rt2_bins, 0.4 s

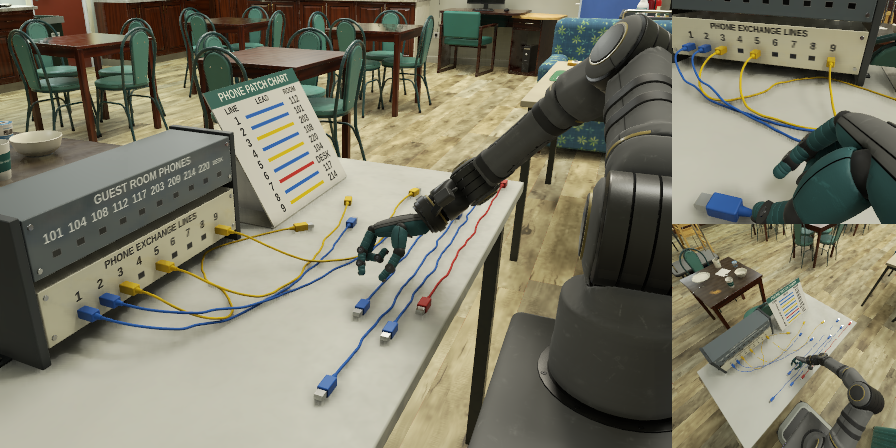R 407 -240 868, 10 66 -74, 99 -15 0, 14, tips 12 21 105, 13 58 106, 5 37 62. Base. Camera 114 560 1312, 38 -84 -39, -91 -41 0

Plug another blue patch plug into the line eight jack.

0 128 152 111 128 128 128 211 128 128 128 128 128 128 128 128 128 128 128 128
